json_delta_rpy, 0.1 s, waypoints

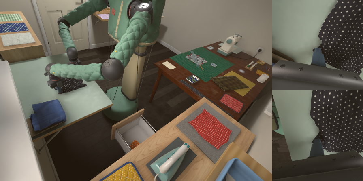R 544 -26 819, 0 0 -100, 97 24 0, 0. L 735 133 819, 0 0 -100, -96 -28 0, 0. Base. Camera 837 1038 1663, -53 -50 -69, -78 61 16

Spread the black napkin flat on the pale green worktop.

{"right": {"position": {"x": -0.2, "y": 0.2, "z": -0.9}, "grip": 0.01}, "left": {"position": {"x": 0.3, "y": -0.3, "z": -0.5}, "grip": 0.02}}
